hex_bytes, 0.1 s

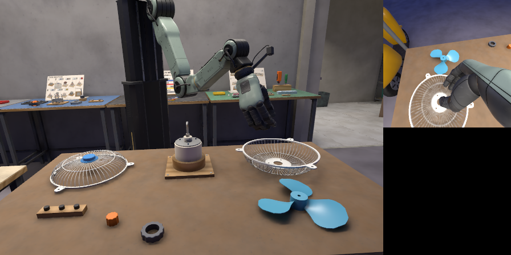R 262 200 739, 61 78 18, -35 46 -82, 31, tips 19 31 149, 27 81 150, 5 82 150, -16 82 145. Base. Camera 390, -1 29 96, 100 4 0

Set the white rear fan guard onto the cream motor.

7DF9148078138708C9B97800800800800800800800800800800800800800800800
